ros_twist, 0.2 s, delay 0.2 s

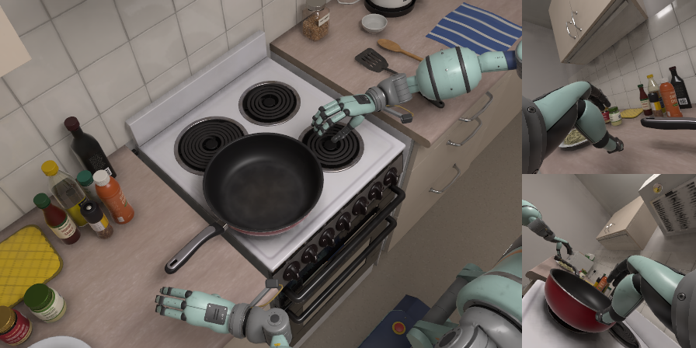R 611 -58 139, 25 73 -64, 20 61 77, 60, tips 15 9 125, 21 84 126, 4 84 125, -12 85 122. L 537 481 143, 74 19 -65, -46 -57 -68, 70, tips 15 -4 125, 21 -90 125, 4 -90 125, -12 -90 122. Camera 101 570 1095, 46 -36 -81, -69 -72 -8

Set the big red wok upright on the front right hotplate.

right_twist: {linear: {x: 0.000, y: 0.000, z: 0.000}, angular: {x: 0.00, y: 0.00, z: 0.00}}
right_gripper: {position: 0.060}
right_thumb: {thumb_x: 0.000, thumb_y: 0.000, thumb_z: 0.000}
right_index: {index_x: 0.000, index_y: 0.000, index_z: 0.000}
right_middle: {middle_x: 0.000, middle_y: 0.000, middle_z: 0.000}
right_ring: {ring_x: 0.000, ring_y: 0.000, ring_z: 0.000}
left_twist: {linear: {x: 0.053, y: -0.126, z: 0.010}, angular: {x: 0.06, y: -0.01, z: -0.30}}
left_gripper: {position: 0.071}
left_thumb: {thumb_x: 0.000, thumb_y: 0.000, thumb_z: 0.000}
left_index: {index_x: 0.000, index_y: 0.000, index_z: 0.000}
left_middle: {middle_x: 0.000, middle_y: 0.000, middle_z: 0.000}
left_ring: {ring_x: 0.000, ring_y: 0.000, ring_z: 0.000}
